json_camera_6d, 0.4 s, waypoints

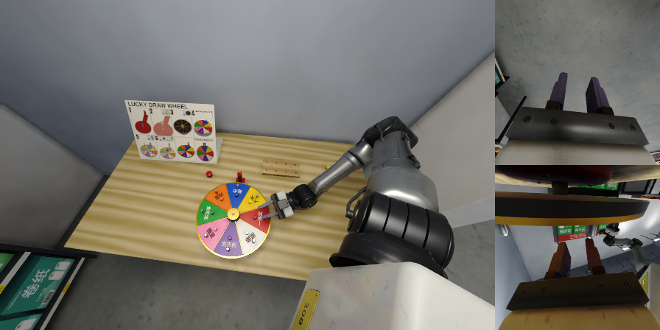R 59 180 634, -94 33 -5, 33 89 -31, 28. L -351 497 332, 0 55 83, 100 6 -3, 34. Base. Head -56 57. Camera 738, 0 -55 -83
{"right": {"position": [0.059, 0.180, 0.634], "rotation": [0.056, 0.314, 0.948, 0.330, 0.890, -0.315], "gripper": 0.028}, "left": {"position": [-0.351, 0.497, 0.332], "rotation": [0.064, -0.832, 0.552, 0.998, 0.055, -0.032], "gripper": 0.034}, "base": [0.000, 0.000, 0.000], "head": [-0.977, 0.988]}

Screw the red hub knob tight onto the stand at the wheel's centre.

{"right": {"position": [-0.035, 0.116, 0.626], "rotation": [-0.066, -0.414, 0.908, 0.399, 0.823, 0.404], "gripper": 0.052}, "left": {"position": [-0.351, 0.497, 0.331], "rotation": [0.064, -0.832, 0.552, 0.998, 0.056, -0.032], "gripper": 0.034}, "base": [0.000, 0.000, 0.000], "head": [-0.977, 0.988]}
